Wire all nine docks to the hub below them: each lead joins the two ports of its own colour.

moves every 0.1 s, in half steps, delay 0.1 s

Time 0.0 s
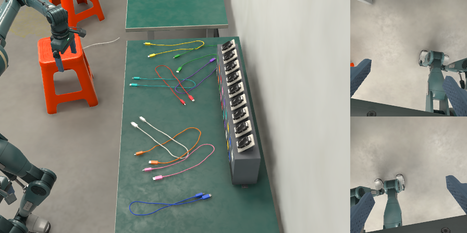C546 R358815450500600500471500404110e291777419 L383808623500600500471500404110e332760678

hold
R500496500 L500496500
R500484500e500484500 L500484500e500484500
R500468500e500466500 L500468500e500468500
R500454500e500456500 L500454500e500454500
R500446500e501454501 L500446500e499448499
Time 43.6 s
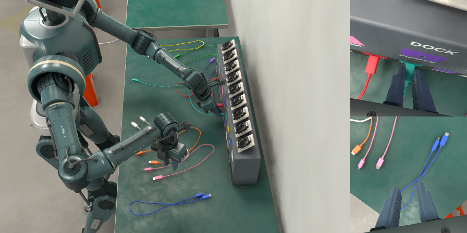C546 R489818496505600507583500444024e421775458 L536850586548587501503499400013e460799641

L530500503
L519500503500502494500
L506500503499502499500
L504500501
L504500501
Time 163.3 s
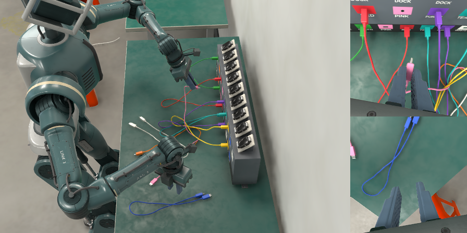C546 R492818473505600507583500445024e424775434 L512825601546588493486500401009e452777672

L540524506499468499500e523508472
L533534505500478500500
L524534503
L510522501
L503508500
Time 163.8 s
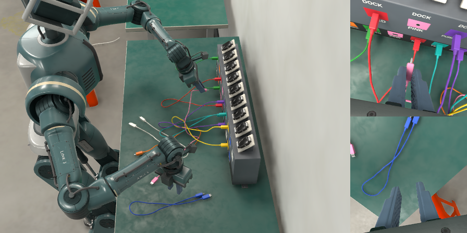C546 R492818473505600507583500445024e424775434 L519832602547588500502499400009e455779667

hold
L500500500
L503500500
L516500501
L528498501
L541498502
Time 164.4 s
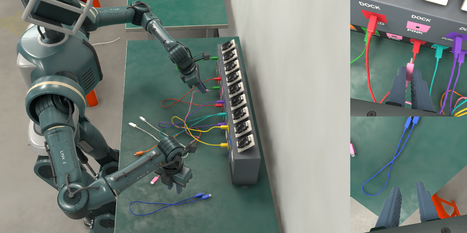C546 R492818473505600507583500445024e424775434 L522832602547588500502499400009e456779666

L548498500
L547500499
L541500499
L531500501
L523500502
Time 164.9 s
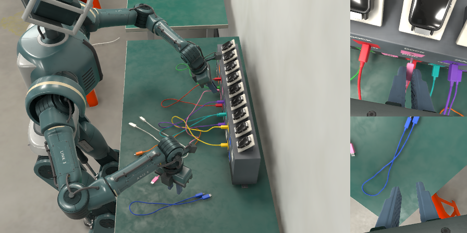C546 R492818473505600507583500445024e424775434 L533832603547589500502499400009e460779660

L520500502500498497500
L528500501500498494500
L534502501500500492500
L538502502
L533502502
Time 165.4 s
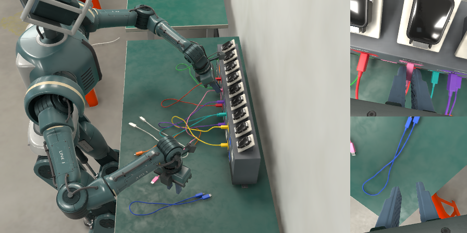C546 R492818473505600507583500445024e424775434 L535832603547588501502500400009e461779659

L530502503
L518500500498500496500
L507500501499500499500
L504500501
hold
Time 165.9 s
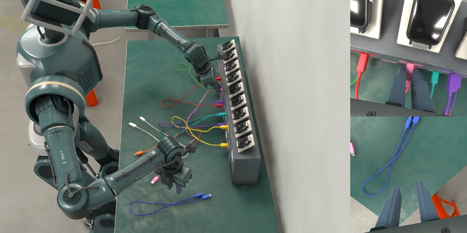C546 R492818473505600507583500445024e424775434 L535832603546589500502499400009e461779659

L506500500
hold
L506500500501500499511
Le503492500
hold
hold
